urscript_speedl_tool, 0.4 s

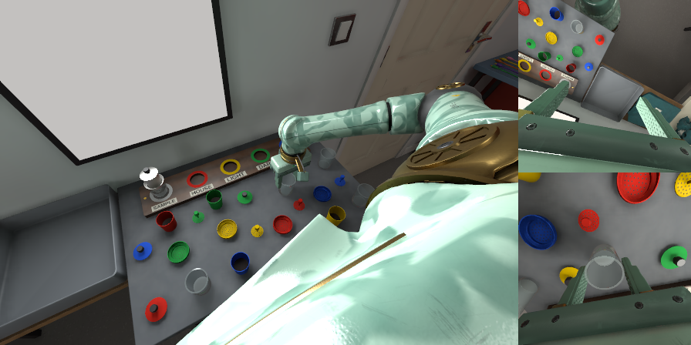R 91 565 407, -1 100 1, -89 0 -45, 54. L -342 161 89, 0 100 0, -75 0 -66, 110. Base. Head -41 52. Camera 631, 0 79 61, 100 0 0

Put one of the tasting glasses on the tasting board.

speedl(in_tool([-0.165, 0.007, -0.057, 0.00, 0.00, 0.00]), a=5) # right
rq_move(153) # right
speedl(in_tool([0.000, 0.000, 0.000, 0.00, 0.00, 0.00]), a=5) # left
rq_move(0) # left
set_base([0.000, 0.000, 0.000])
set_head([0.00, 0.00])
